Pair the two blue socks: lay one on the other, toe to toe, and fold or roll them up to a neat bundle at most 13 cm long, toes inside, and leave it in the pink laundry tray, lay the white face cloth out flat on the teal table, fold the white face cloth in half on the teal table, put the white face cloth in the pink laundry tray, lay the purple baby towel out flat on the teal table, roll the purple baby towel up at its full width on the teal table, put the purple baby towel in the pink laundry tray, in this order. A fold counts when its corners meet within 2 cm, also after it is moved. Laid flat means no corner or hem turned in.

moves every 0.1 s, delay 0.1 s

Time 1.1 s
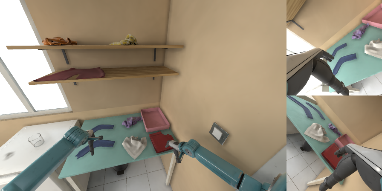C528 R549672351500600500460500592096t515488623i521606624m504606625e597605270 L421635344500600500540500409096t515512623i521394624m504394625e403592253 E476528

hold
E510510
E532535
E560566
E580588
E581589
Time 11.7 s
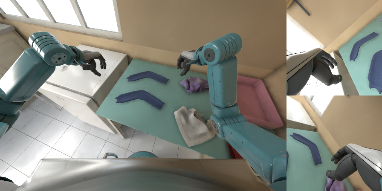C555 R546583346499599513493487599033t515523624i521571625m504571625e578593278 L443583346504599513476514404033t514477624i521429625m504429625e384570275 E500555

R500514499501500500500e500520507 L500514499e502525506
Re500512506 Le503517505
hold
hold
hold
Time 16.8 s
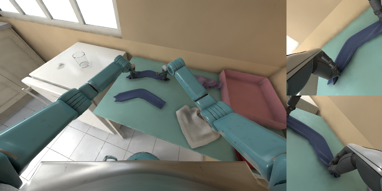C555 R535626376500600505501495600000t514537625i517550625m505548626e569588286 L478626382501600506485506401000t515463625i520451625m506454625e433579295 E500555

hold
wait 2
R500486502 L498486502
R499468500 L497469501500500500500
R493462485503501500500 L494462487503501499500
R488470466505502499500 L488469470504502499500
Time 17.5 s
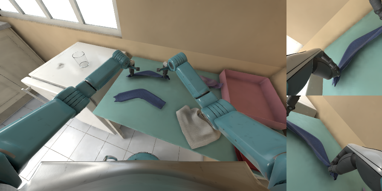C555 R534615374500600507502493600000t514537625i517550625m505548626e570587286 L477615379501600507484507401000t515463625i520451625m506454625e428578294 E500555

R484477455506503499500 L484477460505503499500
R483481451506503499500 L484482456506503499500
R483484449505503500500 L484484455506503499500e460512475
R484486449505503500500 L484486455505503499500e463507475
R486498453 L486498457e470507475
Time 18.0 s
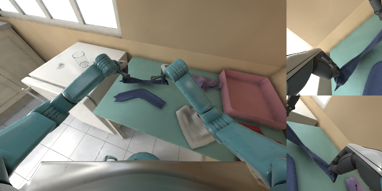C555 R525605349501598518507482598000t514537625i517550625m505548626e573597275 L469605357504598518480519404000t515463625i520452625m506454625e407585282 E500555

R489512458499502499500 L490511461499501500500
R492523465496501500500e502513481 L493523467496501501500
R495527472495500500500e505511481 L495528472495501501500
R497527477e505509481 L497527476
R497523479498500500500 L497523479498500500500
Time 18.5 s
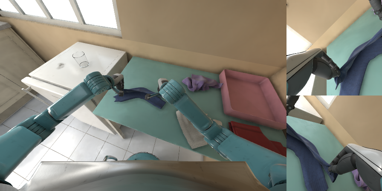C555 R521615331502599514508486599000t514537625i517550625m505548626e574603264 L465615340503599514478515404000t515463625i520452625m506454625e398590270 E500555

R497521480 L497521481
R497520483 L498519483
R498513490 L499512489
hold
R500500500
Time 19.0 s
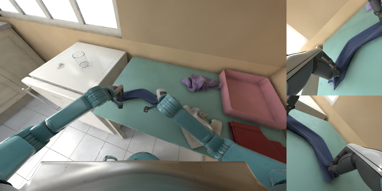C555 R520623324502599513508487599000t514537625i517550625m505548626e575606257 L464623333503599513478514403000t515463625i520452625m506454625e396592264 E500555

hold
Ri502485494m500493496 Lt503476491i499514494
Rt502516494i503492497m500499498 Lt502484494i500507497m499500498
Rt501500498i502511502m500511500 L500501500t500500498i500491501m499485501
Rt499488499i499517501m500517500 Lt499511499i500481501m499481501
Rt500485500i499518501m500521501 Lt501513499i500479501m499477501
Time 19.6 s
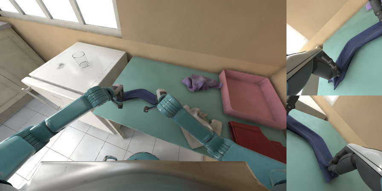C555 R520623324502599513508487599000t515539624i522554626m504553625e575606257 L464623333503599513478513403000t514464624i521450625m505447625e396592264 E500555

Rt500486500i499515499m500514500 Lt501513500i500482499m499488499
Rt500494500i499506499m500507500 Lt500506500i499491499
Lt500501500i500497499
hold
Li500501500
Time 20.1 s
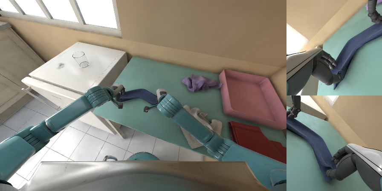C555 R520623324502599513508487599031t515524624i521569625m504570625e575606257 L464623333503599513478513403030t515476624i521430625m504431625e396592264 E500555

R500498498t500498500i500502500m500502500 L500498499t500503500i500497500m500497500
R498489492t500492500i500508500m500508500 L499488493t500509500i500492500m500491500
R497479486t500490500i500511500m500510500 L498479487t500511500i500490500m500489500
R500476488500497500500t500491500 L496476489500504500500
R504479494499494500500t500495500 L495479495499509501500
R505486499498492500500 L495486501499513501500
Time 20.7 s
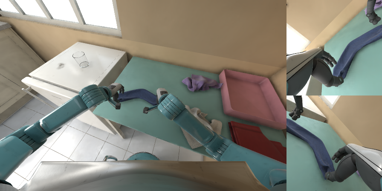C555 R520615320501599513505487599050t515514624i521580625m504579625e575606259 L462615329503599513474514404050t515486624i521421625m504420625e392589264 E500555

R504493501498490500500 L496493502498516501500i500499500
R503496502499489500500 L496496502498517501500
R504496502499490500500 L496496503499517501500
R505496503498490500500 L495496504499517501500
R505496503498489500500e516492506 L495496504498517501500
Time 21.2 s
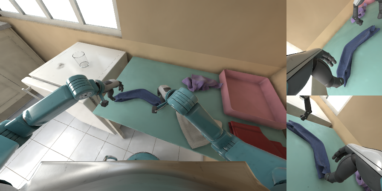C555 R522611320499599511487489599052t515513624i521580625m504580625e581603261 L460611330504599509447510416052t515487624i521420625m504419625e385581266 E500555

R505497503498489500500e516491505 L495497504498517501500
R505497503498489500500 L495497504499517501500
R505496502498489500500 L495496504499517501500
R505497502499489499500 L495497504498517501500
R505497503499489500500 L495497504498517501500
